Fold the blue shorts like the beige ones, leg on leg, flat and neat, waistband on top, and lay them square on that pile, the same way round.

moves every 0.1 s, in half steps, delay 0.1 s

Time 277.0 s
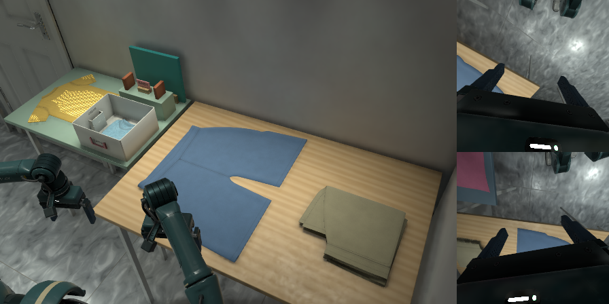C544 R451724397500600499401501513110e478700335 L371737436500600501401500513110e295689431

hold
B503499499
B509495496
B519489491
B529483487
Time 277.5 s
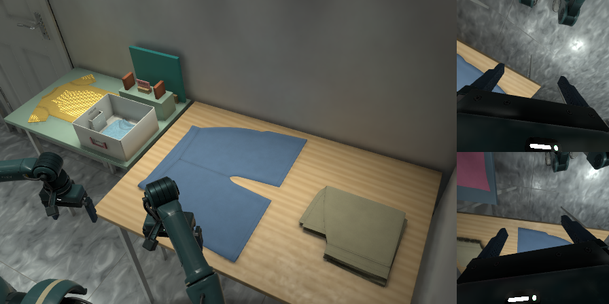C544 R453723398501600499401501514110e478700335 L373737437500600501401500514110e296689432

B537478483
B544474480
B550470478
B554467476
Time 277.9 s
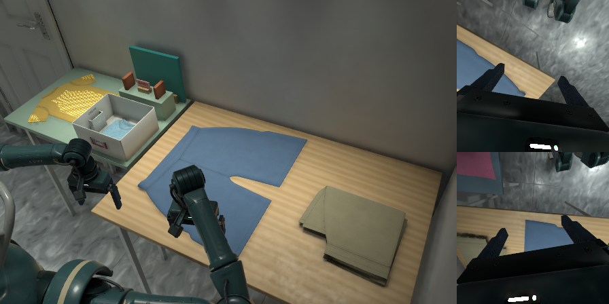C544 R468723407501600499402501519110e489700342 L390737451500600501402500520110e312689448

B556466474
B558466474
B558466474
B555467475
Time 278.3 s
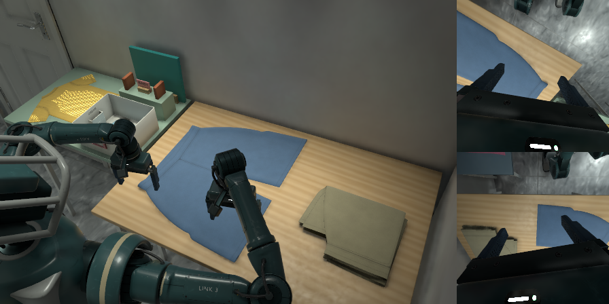C544 R489724418500600499403501526110e507700353 L414737467500600501403500526110e339689472

B551469476
B546472479
B540476482
B532481485
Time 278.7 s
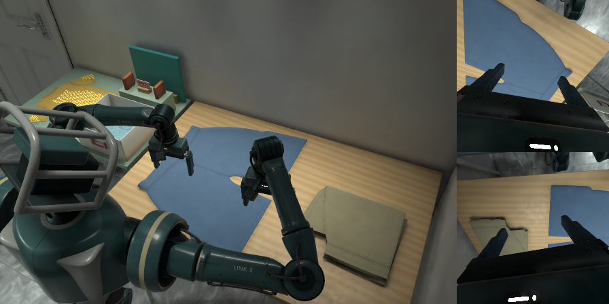C544 R513724429500600499406500533110e525700361 L443737483500600501406500534110e365689492

B524486489
B515492493
hold
hold
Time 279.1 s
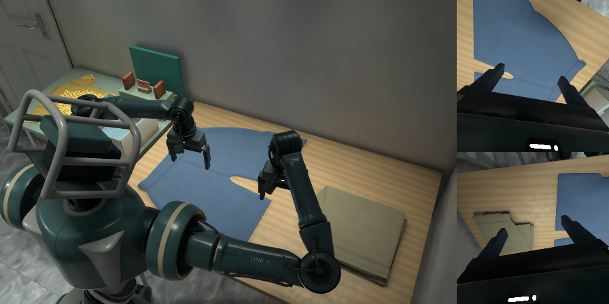C544 R523724432500600499407500536110e534700365 L454737488500600501407500536110e378689501

hold
hold
hold
hold
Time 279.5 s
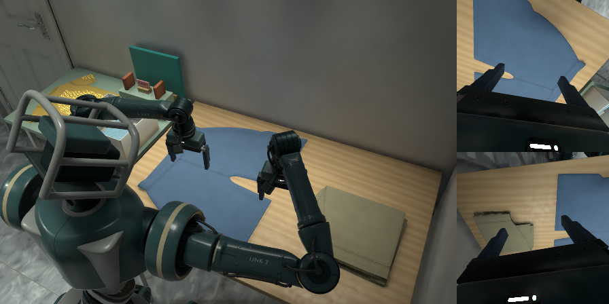C544 R522724432500600499407500536110e533700365 L453737488500600501407500536110e378689501

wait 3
B501500500
B503499501
B504499501
B505498501
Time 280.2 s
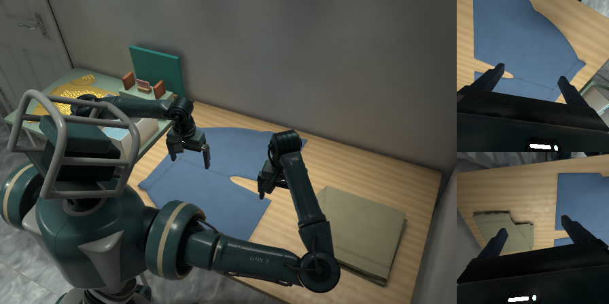C544 R522724432500600499407501536110e534700366 L453737489500600501407500536110e379689502

B506498501
B507498501
B508498502
B509498502
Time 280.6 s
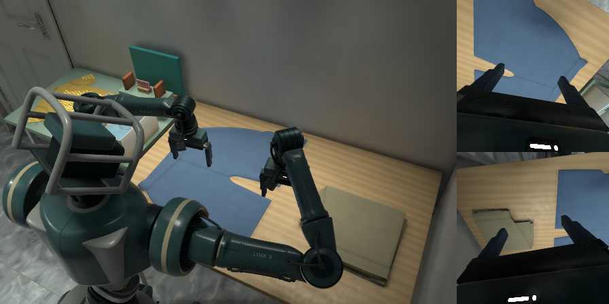C544 R524724435500600499406501535110e536700368 L455737491500600501407500536110e380689504

B509497502
B509497502
B510497502
B510497502
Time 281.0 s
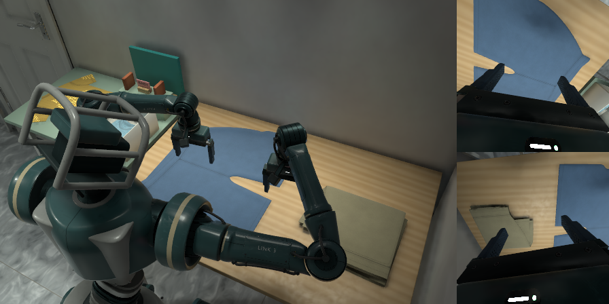C544 R526724439500600499406501535110e538700372 L457737494500600501406500535110e382689507

B510497502
B510497502
B510497502
B510497502
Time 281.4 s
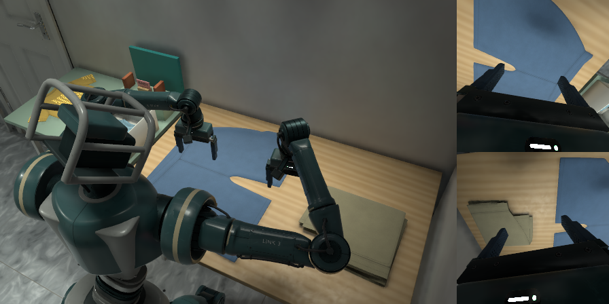C544 R529724443500600499406501534110e541700377 L459737499500600501406500535110e384689510

B510497502
B509497502
B508498502
B507498501
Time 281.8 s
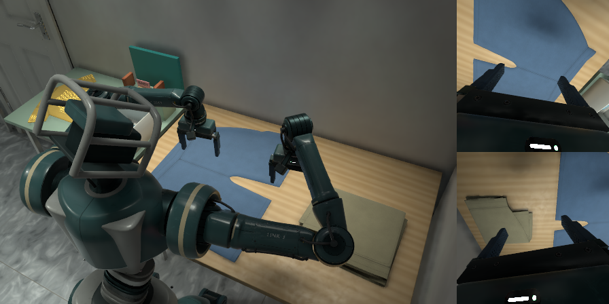C544 R531724448500600499406501534110e544700381 L461737503500600501406500534110e386689514

B507498501
B506498501
B505499501
B503499501
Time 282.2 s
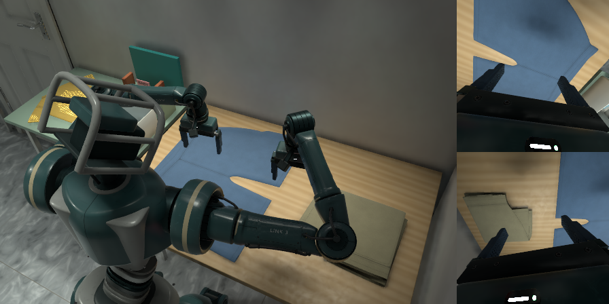C544 R533724450500600499406500533110e546700384 L463737505500600501406500534110e387689516

B502499501
hold
hold
hold
hold
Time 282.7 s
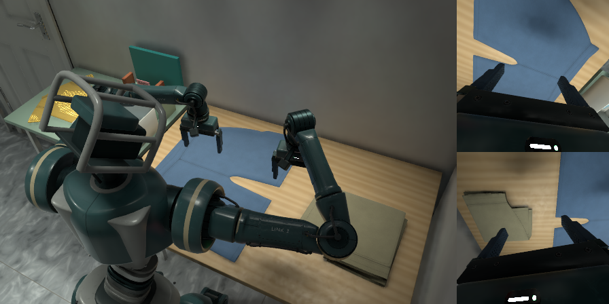C544 R533724451500600499406500533110e547700385 L463737506500600501406500534110e388689517

hold
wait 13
R503504517503514499500 L499502513503488499500
R505510531505528498496 L495506524504476497496
R505512540505532498500 L494508531504470497500
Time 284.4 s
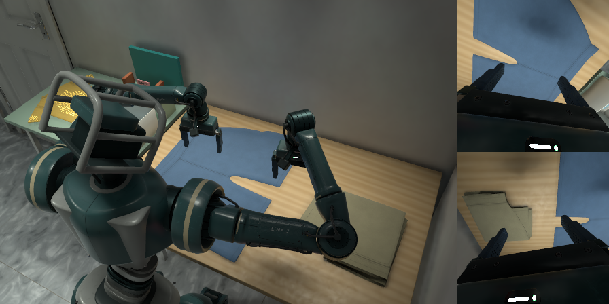C544 R534724452501600500407501537110e547702386 L463737506501600502405500531110e387689517

R506512538506532496495e507522532 L495508529504470497496
R506512538508532497500e504510524 L496508527504470497500
R506512538509532500500e502508523 L494508526504470497500
R506514538507532499500e502512528 L493508528504472495500
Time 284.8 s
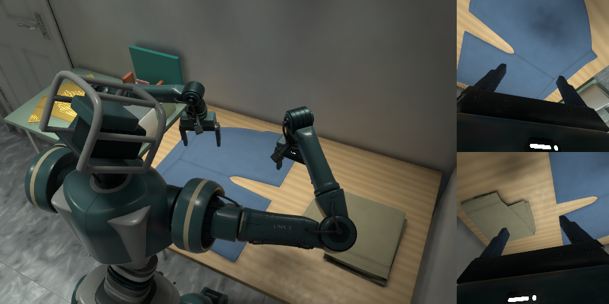C544 R535726460503600504417501556104e548707394 L462739512502600504401502511104e385689518

R506514538507532499495e502510523 L495508529503472495495
R506512538509532500500e501508521 L495510529502470496500
R506512538509532500500e501508521 L495510529504470497500
R506514538509532500500e501510522 L495508529504472495500
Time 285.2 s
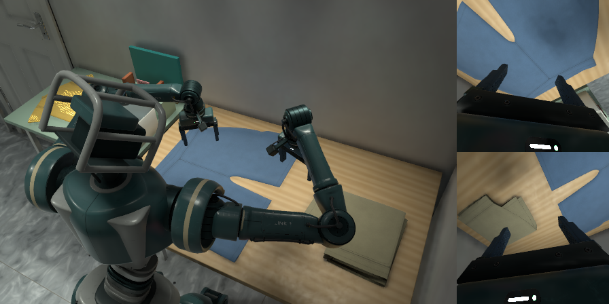C544 R536729468505600508433497574099e549709399 L460741518504600507401505490099e382690518

R506514538509532500496e501510522 L493508528503472495496
R506514538508532502500e500512524 L493510528503470495500
R506514538508532502500e499514526 L495510529503470495500
R506516538510532502500e498512523 L496510527503472495500
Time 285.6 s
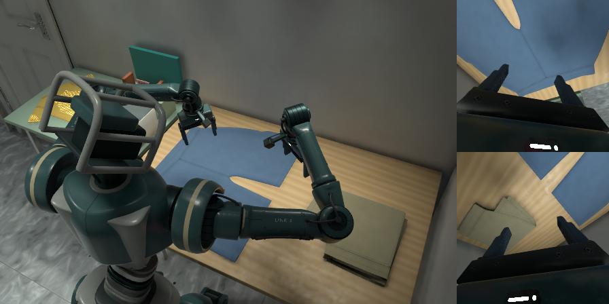C544 R538732476508599513453492588095e549711404 L459743524505599510406508468095e380691519

R506516538510532502495e498516519 L495510529503472495495
R507516537510532502500 L495510529503470495500
R506516538510530502500 L495512529501470494500
R506514538510530502500 L493512528501472494500
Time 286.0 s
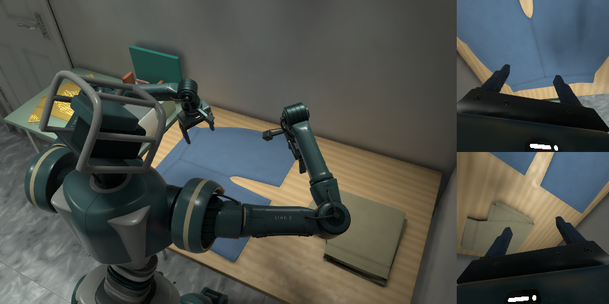C544 R539736486510598518478485596090e548714410 L458745531507599514417514446090e378692520

R506516538510532502496 L495512529503472493496
R506516538511532505500 L496510527503472493500
R507516537511532505500 L495512529502472492500
R507516537511530505500 L495512529502470492500
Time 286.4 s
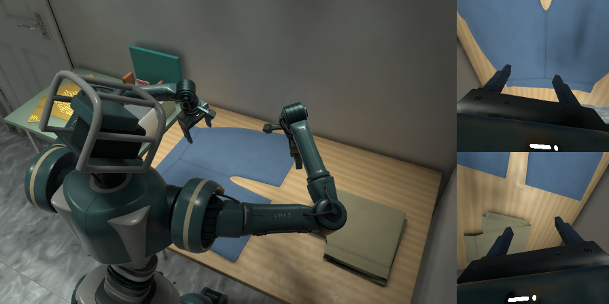C544 R541739493513597522499478598086e547717415 L457747537509598516429518432086e376694520

R506516538511530505495 L493512528501470494495
R506516538511530505500 L493512528501472494500
R506518538511532505500 L495512529502472492500
R506518538511532505500 L496512527502472492500
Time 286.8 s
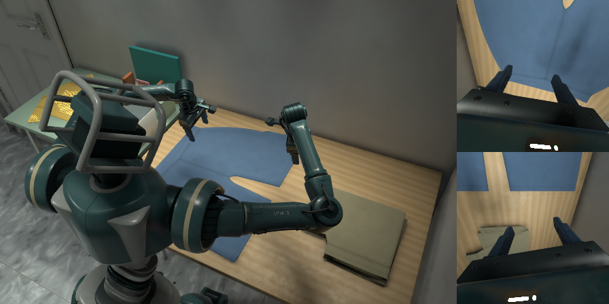C544 R542743502515595527525470592081e546721420 L456750544510597520449522417081e375695521

R507518537511530505496 L495512529502472492496
R507518537513530506500 L495514529500472491500
R506518538512530508500 L493514528500472491500
R506518538512530508500 L495512529502472490500
